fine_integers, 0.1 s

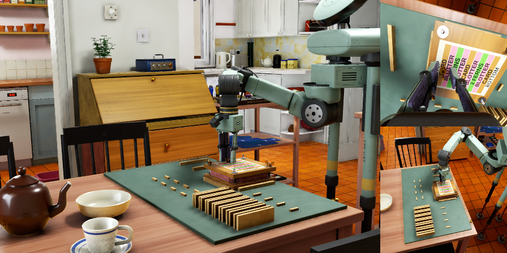R 597 102 835, 0 0 -100, -57 82 0, 25. Base. Camera 946 1600 1199, -14 -98 -16, -99 15 -2
59677,10210,83486,-9366,29959,-37,2530,0,0,0

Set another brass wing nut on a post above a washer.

59681,10207,83515,-9352,29962,-33,33,7,2,2
